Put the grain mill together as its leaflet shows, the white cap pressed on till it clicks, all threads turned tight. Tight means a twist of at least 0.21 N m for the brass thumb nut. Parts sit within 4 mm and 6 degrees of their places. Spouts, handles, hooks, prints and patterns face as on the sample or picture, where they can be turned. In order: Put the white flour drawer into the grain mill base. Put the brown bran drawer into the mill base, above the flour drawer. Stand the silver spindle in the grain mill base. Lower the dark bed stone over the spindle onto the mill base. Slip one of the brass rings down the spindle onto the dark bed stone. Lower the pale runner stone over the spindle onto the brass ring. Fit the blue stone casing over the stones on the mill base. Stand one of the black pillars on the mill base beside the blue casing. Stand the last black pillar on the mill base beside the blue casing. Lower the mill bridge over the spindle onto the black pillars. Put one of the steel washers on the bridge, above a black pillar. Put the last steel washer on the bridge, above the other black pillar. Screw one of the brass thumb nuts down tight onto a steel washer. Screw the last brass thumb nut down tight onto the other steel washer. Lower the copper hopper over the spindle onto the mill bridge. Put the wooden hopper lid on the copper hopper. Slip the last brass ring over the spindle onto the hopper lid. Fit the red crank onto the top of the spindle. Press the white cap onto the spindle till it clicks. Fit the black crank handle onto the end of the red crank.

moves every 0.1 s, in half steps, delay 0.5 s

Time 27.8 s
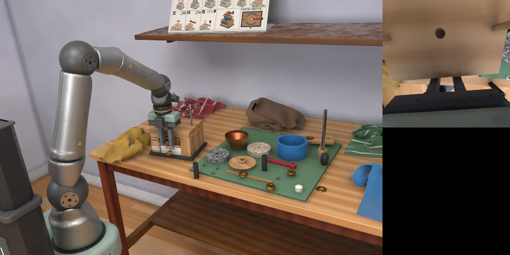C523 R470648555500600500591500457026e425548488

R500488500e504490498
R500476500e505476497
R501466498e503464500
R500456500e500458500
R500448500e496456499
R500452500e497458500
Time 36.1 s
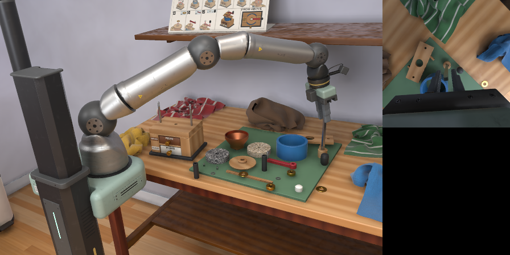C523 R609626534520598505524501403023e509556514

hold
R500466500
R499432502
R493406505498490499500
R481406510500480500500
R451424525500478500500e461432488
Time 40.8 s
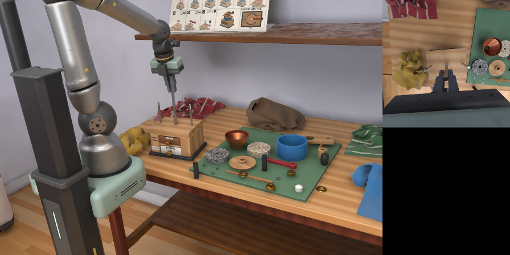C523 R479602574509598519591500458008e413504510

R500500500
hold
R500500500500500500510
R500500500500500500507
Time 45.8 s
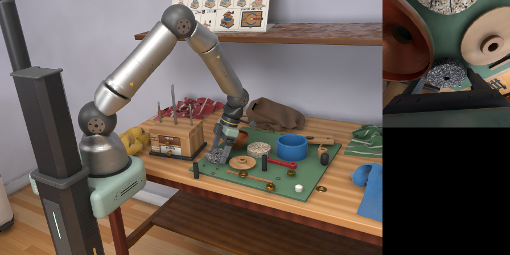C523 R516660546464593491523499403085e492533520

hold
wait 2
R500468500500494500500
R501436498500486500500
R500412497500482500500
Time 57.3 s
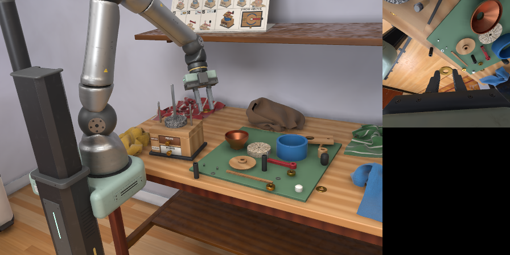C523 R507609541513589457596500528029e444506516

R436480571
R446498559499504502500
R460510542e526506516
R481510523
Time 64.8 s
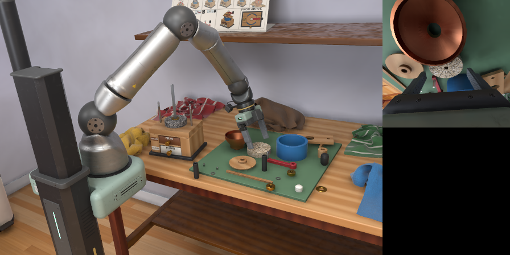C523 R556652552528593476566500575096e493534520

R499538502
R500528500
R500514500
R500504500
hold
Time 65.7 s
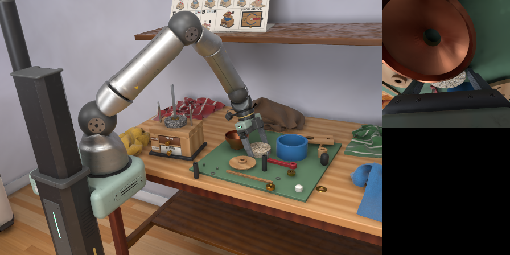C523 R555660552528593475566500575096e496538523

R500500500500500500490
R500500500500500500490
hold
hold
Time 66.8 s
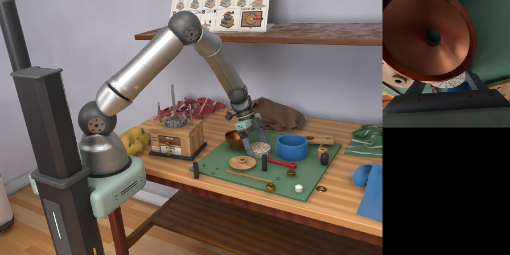C523 R555660552528593475566500575087e496538523

R443414513500494500500e434444482
R432424522500494500500
R426428524500494500500
R421432526500494500500
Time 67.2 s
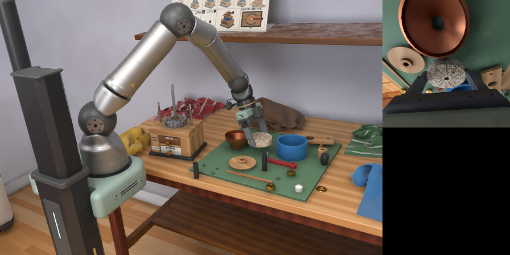C523 R556646550529593476563500578087e491532519

R420436527499494502500
R420436527499496502500
R420436527500496500500
R420436527500494500500
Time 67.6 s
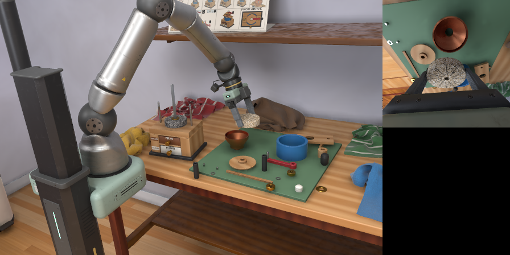C523 R543627553530593478558500581087e477519515

R420436527499494502500
R422436529500494500500
R419436529500494500500
R419438529500492500500
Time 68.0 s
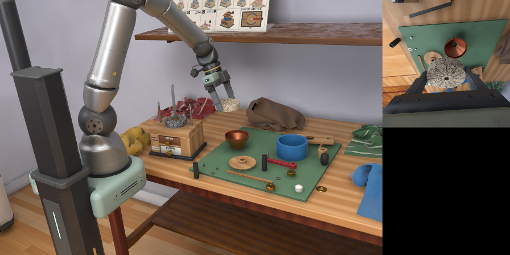C523 R526613559531593479555500584087e459510515

R418444531500492500500
R410462530499492502500
R406484529499494502500
R421504523500494500500e453502497
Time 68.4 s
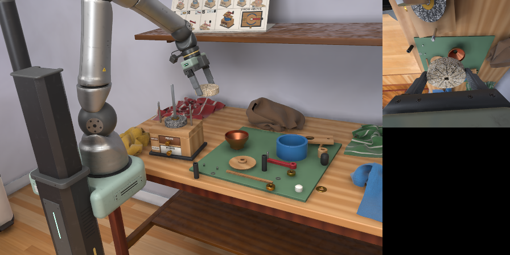C523 R509599565532593481551500586087e440505515

R440516516e467502499
R467512509502498501500e484502500
hold
hold
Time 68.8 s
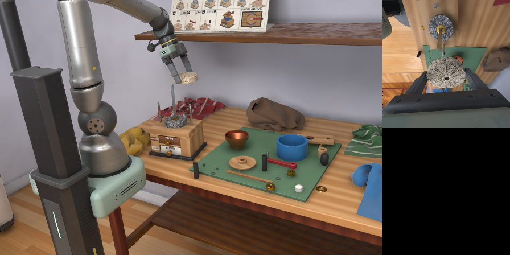C523 R490590571533593482545501589087e421503514

hold
R502500501
R502504501500498497500
R500508500
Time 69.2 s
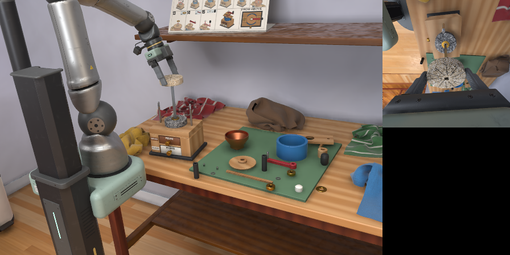C523 R479592574533593484543501590087e414504513

R498512499
R500528500
R500546500
R500562500
R500572500
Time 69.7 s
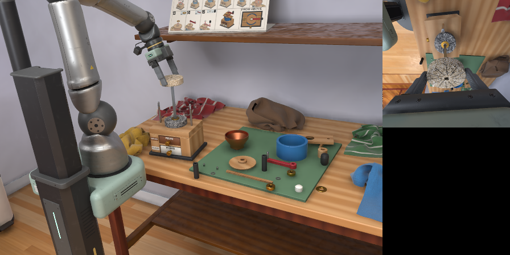C523 R479593574534593484543500590087e414504513

R499578502
R499578502
R499572502
R498564499
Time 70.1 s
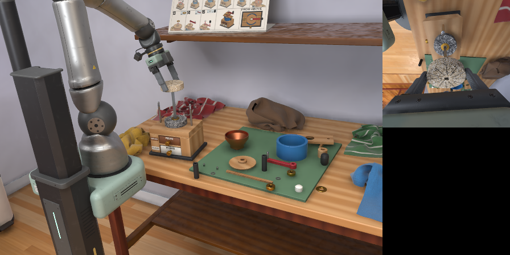C523 R479599574534593484542500591087e419503514

R498544499
R499524502
R499508502
hold
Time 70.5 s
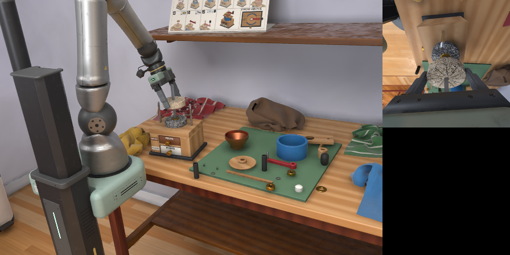C523 R479616575534592484542500591087e436504518

hold
hold
R500500500500500500510
R500500500500500500507
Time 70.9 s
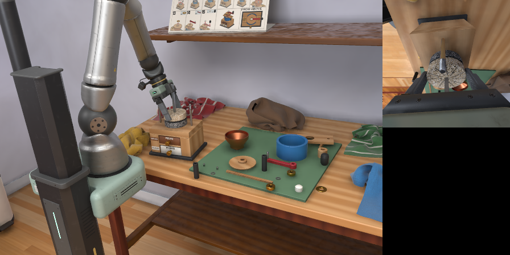C523 R479627575534593484542500591087e448507522

hold
hold
hold
hold
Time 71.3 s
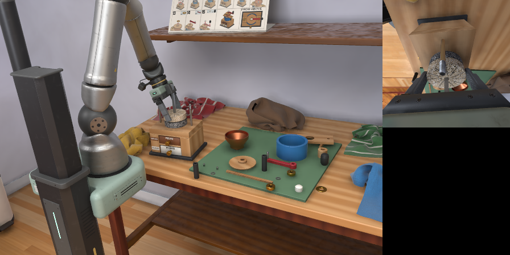C523 R479627575534593484542500591087e448507522

R501470498
R501438498500504500500
R504416495500512500500
R514408493500520500500
R536412485500522500500
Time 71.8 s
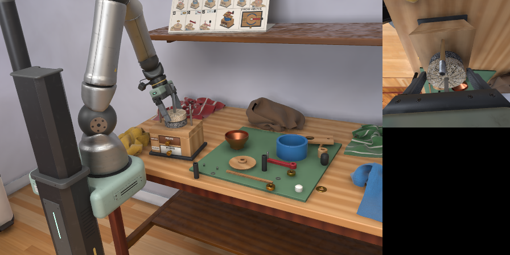C523 R479627575534593484542500591094e448507522

R559424479500522500460
R576438474499520502460
R581450471500520500460
R586468468500522500461
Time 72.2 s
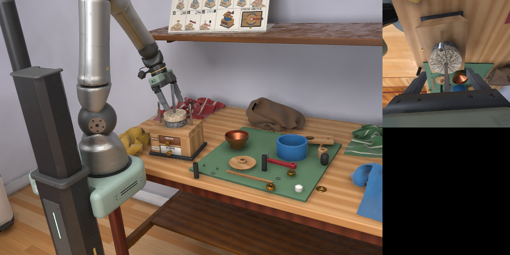C523 R480613574533593482548500588094e437504518

R593488466500524500500
R595510467500524500500e584514492
R592526467500522500500
R588538469500520500500
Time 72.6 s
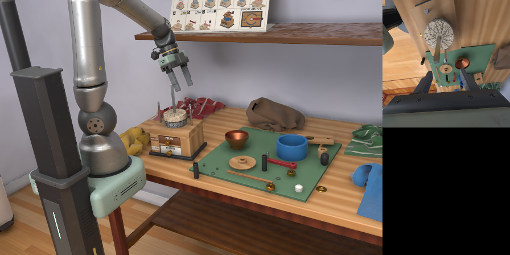C523 R493597569529593477561500579054e429503515

R583548472501518498500
R580554473501518498500
R578558471500518500500
R577560473500518500500
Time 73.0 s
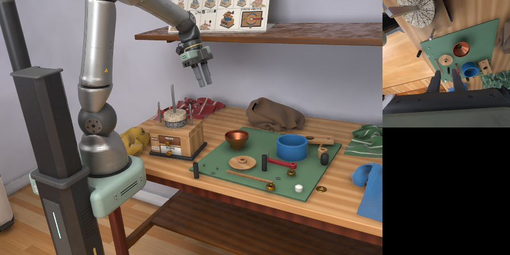C523 R513596562524593473574500567026e443505514

R577560473501518498500
R577558473501518498500e574546499
R577558473500518500500e574552499
R577560473500514500500e568554499
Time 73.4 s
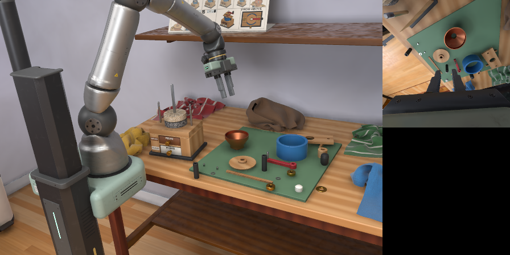C523 R532607555520593470583500555026e462511513

R576560474501512498500e563558503
R576560474501514498500e560560503
R572560476498518499500e557564506
R552552481500518500500
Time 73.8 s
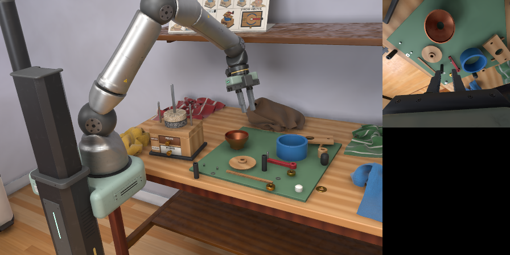C523 R549620549515593468590501543026e479521514

R530540489501516498500
R515520494501510498500
hold
R500500500
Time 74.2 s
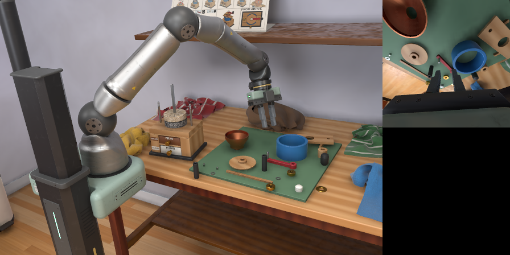C523 R566633542511594466595501532026e494534514

hold
hold
hold
R499500502
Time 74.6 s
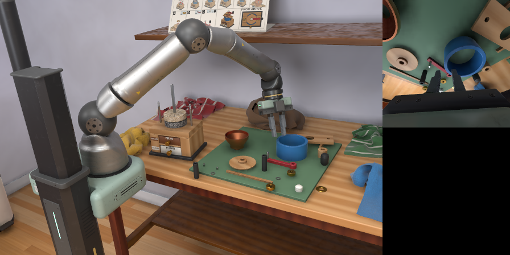C523 R572641540507594466597500522026e501543515

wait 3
R500520500498500499500
R500538500
R500538500
R500528500
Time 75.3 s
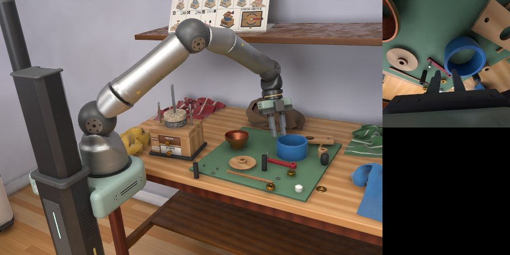C523 R571641540508594466597500522026e501543515

R500516500
hold
hold
R500500500500500500474
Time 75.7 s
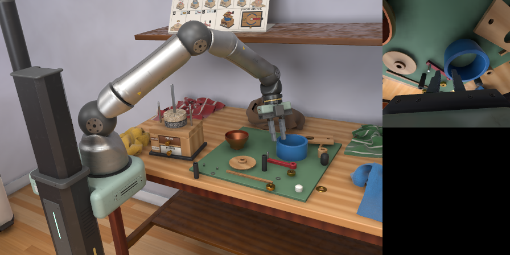C523 R572646540508593465597500522026e502545516

hold
hold
hold
hold
hold
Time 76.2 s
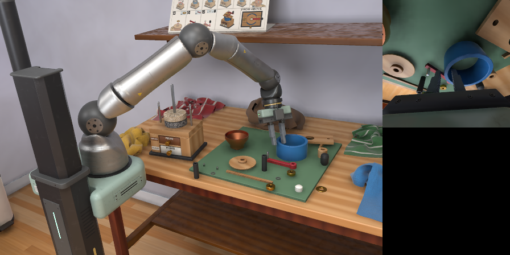C523 R572649540508593465597500522026e503547516

R486474504500502500500
R472448508
R452434515500504500500
R435434519
R426432524e447440495
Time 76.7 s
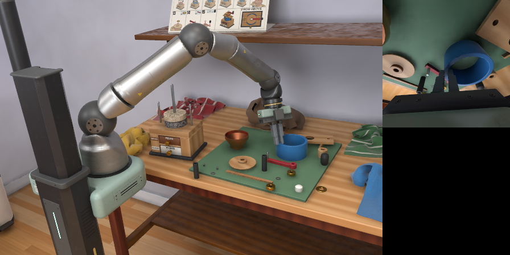C523 R572649540508593465597500522008e503547516

R423432524500502500500
R425436521500504500500
R424436523
R423434524499502502500
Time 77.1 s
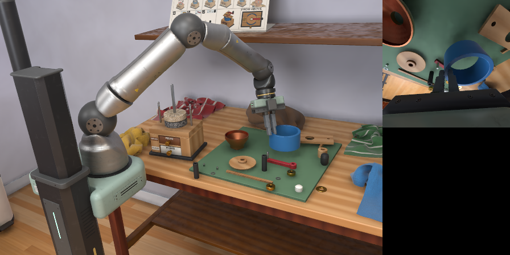C523 R564638543507593465598500520008e498539516

R423434524499504502500
R426436524
R426434524500504500500
R424434523500504500500
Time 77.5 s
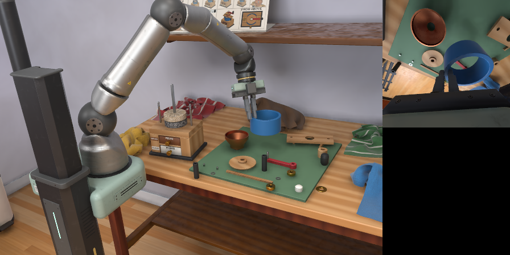C523 R547623548507593465598499519008e485526516

R423436524
R424436526500502500500
R423438524500504500500
R421440523
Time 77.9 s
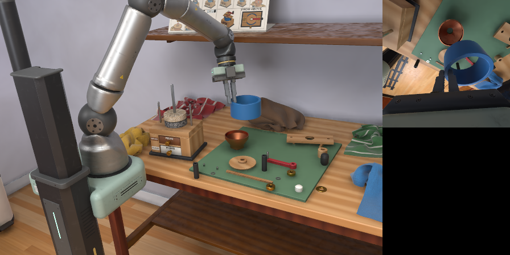C523 R530609553506593464599500517008e471516516

R420442525502504501500
R416448526
R415452528499504502500
R412458528
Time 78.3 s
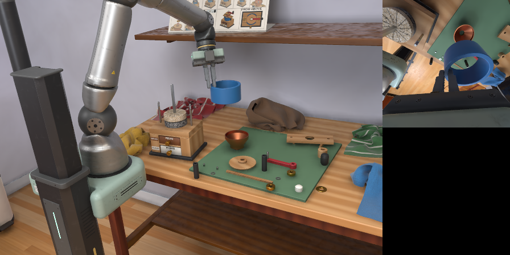C523 R513595559506593464599500515008e455509517

R409466529500504500500
R406476529
R409490529500504500500
R432514522
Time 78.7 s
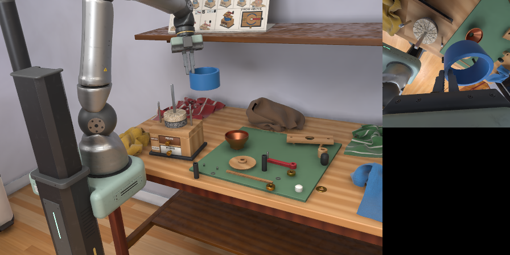C523 R495583565504594465599500512008e440505516

R459532512
R482524506502502501500
R495508503
R500500500
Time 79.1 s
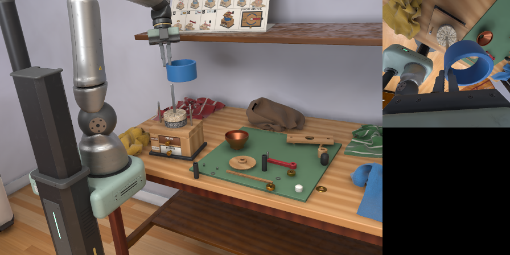C523 R475576571504593464600500510008e429504515

hold
hold
hold
R500526500
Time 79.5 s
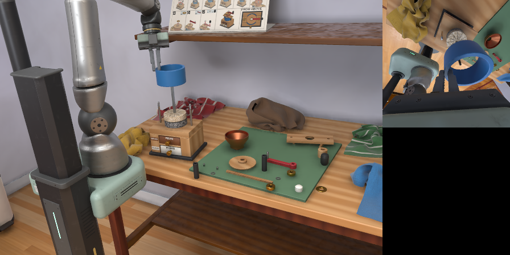C523 R466581574503594465600500508008e427504515

R500552500498500499500
R500568500
R500572500
R501572498e547506513
R501572498e554508513
R501574498e553510518
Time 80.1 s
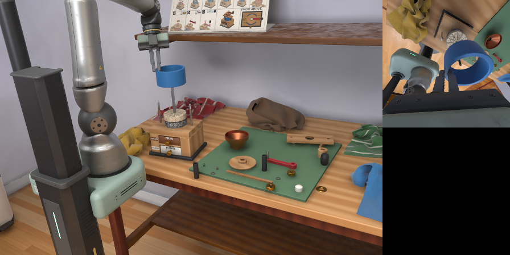C523 R466583573503594465600500508008e427504516

R500574500e551514524
R500570500
R500562500
R500544500
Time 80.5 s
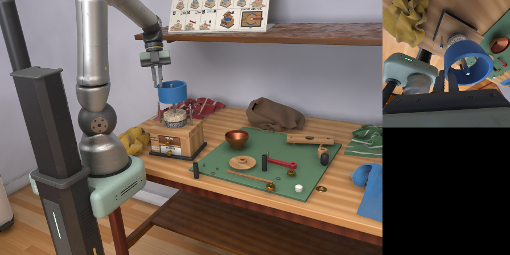C523 R466599573503593464600500508008e436505518

R500526500
R500510500498500499500
hold
hold
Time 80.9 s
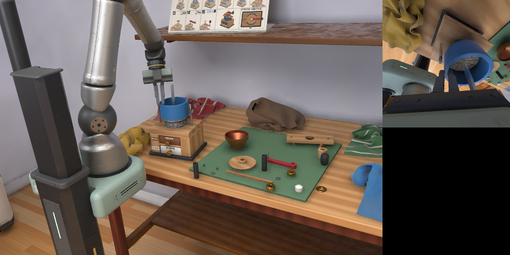C523 R467615573503593464600500508008e448507523

hold
R500500500500500500510
R500500500500500500506
hold
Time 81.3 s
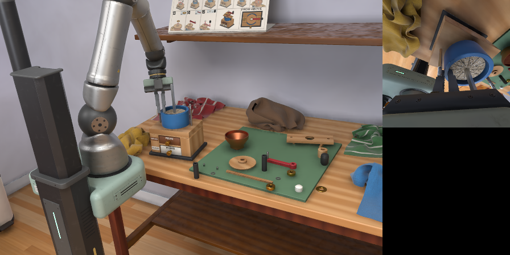C523 R467622573503593464600500508008e453509526

hold
hold
hold
R500472503503506500500
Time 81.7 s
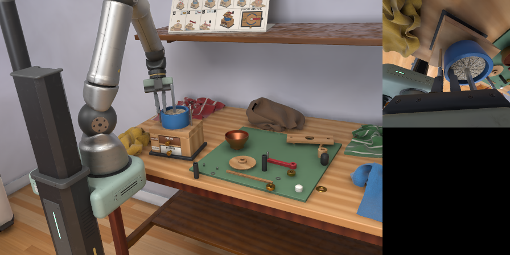C523 R467622573503593463600500508015e453509526

R502446501504514498500
R512446476505522497500
R526462449507530495500
R537470427507532495500
R544478422507532495500
R552490424508534494500
R561502429508534494520
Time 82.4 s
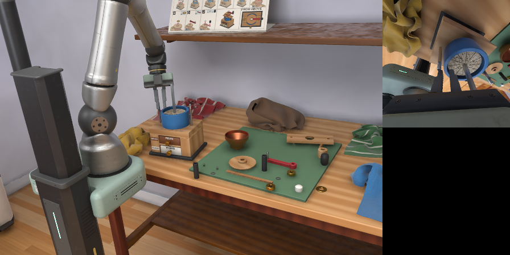C523 R467616573502594465600499503014e448507523

R572516438508534494500
R581526445508536494500
R588536453508534494500
R590542457508534494500
